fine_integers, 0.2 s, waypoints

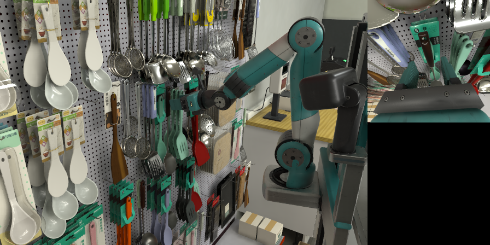R 639 -189 1347, 93 -27 -26, -28 -96 0, 52. Camera 296 912 1717, 26 -89 -36, -96 -28 0
63899,-18924,134741,23407,-3332,17878,5162

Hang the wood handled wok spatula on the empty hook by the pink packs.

64036,-18954,134676,23287,-3322,18022,5162
